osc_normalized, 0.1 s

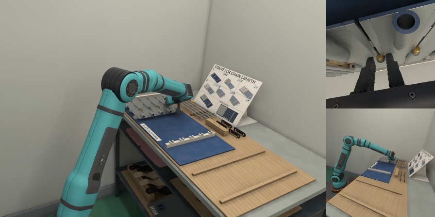R 533 755 50, -30 71 -64, -92 -39 0, 20. Camera 266 -774 705, 14 90 -40, 99 -13 7

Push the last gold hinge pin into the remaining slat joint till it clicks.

[0.012, -0.025, 0.062, 0.000, 0.000, 0.000, 0.64]
